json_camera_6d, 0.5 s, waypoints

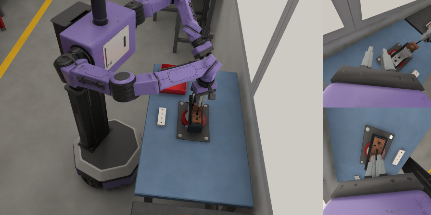R 168 -22 1235, -7 64 76, -92 25 -29, 4. L 245 -192 1363, 49 87 7, -76 46 -46, 26. Base. Camera 1980, 7 -64 -76
{"right": {"position": [0.168, -0.022, 1.235], "rotation": [0.375, 0.724, -0.580, -0.925, 0.247, -0.290], "gripper": 0.004}, "left": {"position": [0.245, -0.192, 1.363], "rotation": [0.429, -0.172, -0.887, -0.762, 0.459, -0.457], "gripper": 0.026}, "base": [0.000, 0.000, 0.000]}

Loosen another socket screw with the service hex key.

{"right": {"position": [0.167, -0.020, 1.234], "rotation": [0.997, 0.069, 0.025, -0.036, 0.762, -0.646], "gripper": 0.000}, "left": {"position": [0.245, -0.192, 1.363], "rotation": [0.434, -0.173, -0.884, -0.759, 0.458, -0.462], "gripper": 0.026}, "base": [0.000, 0.000, 0.000]}
